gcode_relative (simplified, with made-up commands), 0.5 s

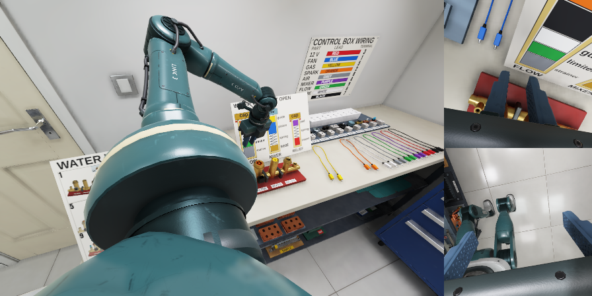R 308 -280 368, 0 0 -100, 0 -100 0, 110. L 332 541 149, -3 27 -96, 99 15 1, 23. Base. Head 71 38. Camera 57 82 533, 26 74 -62, 95 -33 0

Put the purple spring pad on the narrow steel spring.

T2 G91 G1 X-106.8 Y54.5 Z-9.2 A-5.7 B-0.9 C10.2 S23.4
